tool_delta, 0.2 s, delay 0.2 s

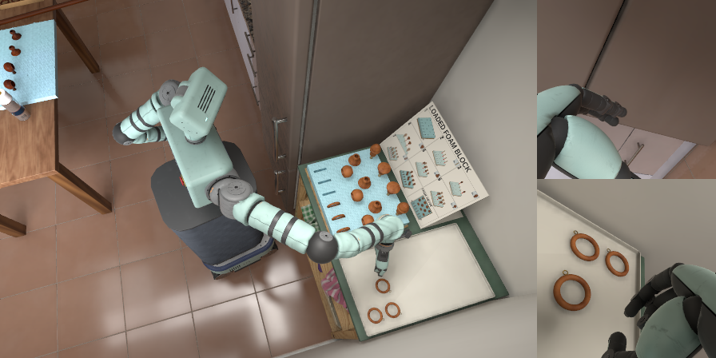R 359 1276 241, 3 100 6, -18 7 -98, 10, tips 15 23 90, 14 56 92, 5 37 62. L -375 1523 965, 3 94 33, -92 16 -35, 81, tips 13 10 103, 18 -89 104, 3 -90 105. Base. Camera 2216, -3 91 42, 100 3 0

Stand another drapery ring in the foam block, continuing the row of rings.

R526538553493496453501t500500500i500500500m500501499 L500500500 B500500500
